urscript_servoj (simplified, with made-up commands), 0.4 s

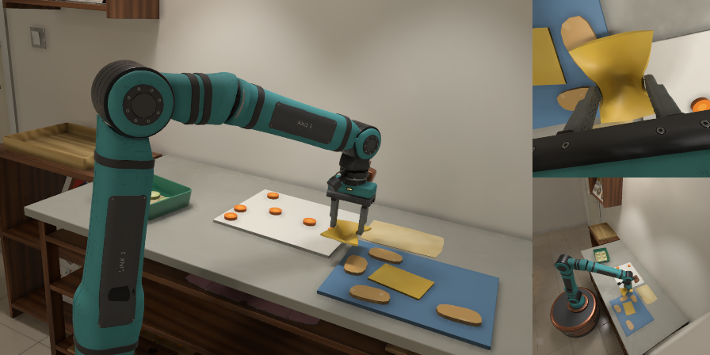R joints 35 1 106 0 73 -30, 550 -346 88, 0 0 -100, 8 100 0, 61. Camera -574 -574 600, 87 35 -33, 40 -92 7
servoj([0.6144, 0.0238, 1.8485, -0.0043, 1.2673, -0.5306])
rq_move(113)

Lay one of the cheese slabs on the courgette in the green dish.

servoj([0.4293, -0.0716, 1.9422, -0.0009, 1.2654, -0.3202])
